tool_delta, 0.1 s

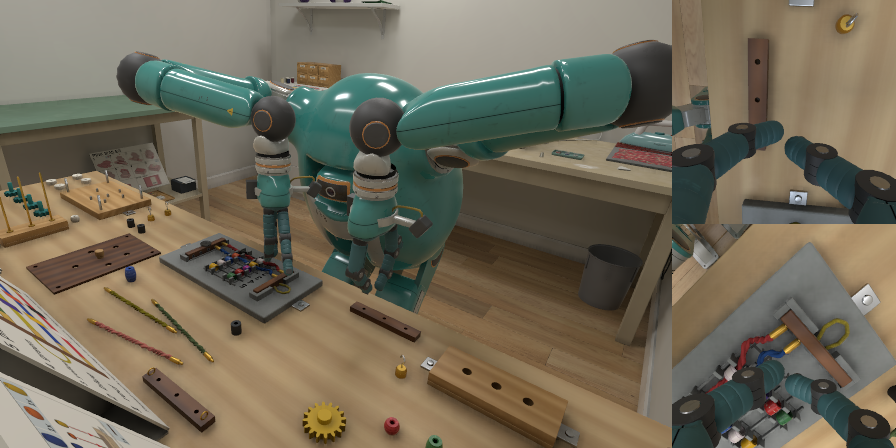R -97 367 672, -1 100 -8, 25 -8 -97, 46, tips 0 -9 145, 12 102 130, -12 8 147. L 67 341 540, 4 100 6, -61 7 -79, 48, tips 0 9 145, 12 -9 146, -12 -103 128. Base. Camera 434, 2 42 91, 100 -4 0

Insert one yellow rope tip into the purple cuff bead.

R478499500500500498501t500501501i500502498m500500500 L500500500500500500501t500500500i500500500m500500500
